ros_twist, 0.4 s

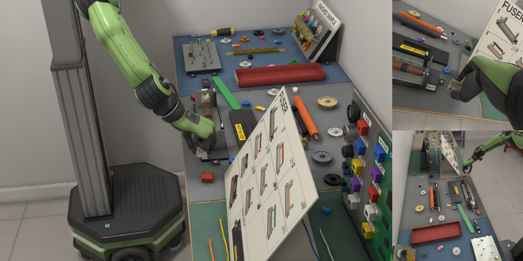R 283 -697 73, 4 11 -99, 95 -30 0, 12, tips 15 28 124, 15 66 125, 7 45 63, -10 42 56. Base. Camera 158 -1817 843, 8 84 -53, 99 -14 -6

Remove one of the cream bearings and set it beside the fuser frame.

twist: {linear: {x: 0.002, y: 0.000, z: -0.103}, angular: {x: 0.00, y: 0.00, z: 0.00}}
gripper: {position: 0.000}
thumb: {thumb_x: -0.002, thumb_y: 0.002, thumb_z: 0.000}
index: {index_x: 0.000, index_y: 0.000, index_z: 0.000}
middle: {middle_x: 0.000, middle_y: 0.000, middle_z: -0.002}
ring: {ring_x: 0.000, ring_y: 0.002, ring_z: 0.000}
cmd_vel: {linear: {x: 0.000, y: 0.000}, angular: {z: 0.000}}
